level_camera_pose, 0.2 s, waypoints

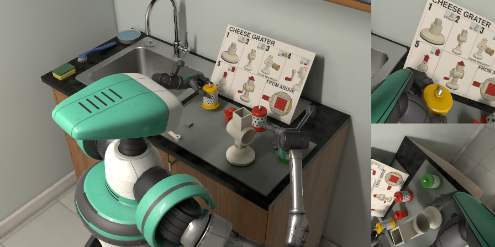R 234 957 1107, -53 28 80, 63 77 14, 92, tips 15 -7 124, 24 101 125, 6 101 125, -10 40 66, -22 39 59. L 53 1099 1544, 79 55 -27, -29 -5 -96, 52, tips 17 -14 125, 21 -81 125, 3 -82 125, -13 -78 122, -27 -77 109. Base. Camera 1201, -3 63 77, 100 4 0
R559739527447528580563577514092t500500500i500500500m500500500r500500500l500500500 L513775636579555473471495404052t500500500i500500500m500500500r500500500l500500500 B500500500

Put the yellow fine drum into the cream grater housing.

R558735531447512584548586518092m500501500 L515766632582545465470482406038t500463489i499521497m501513498r501505499
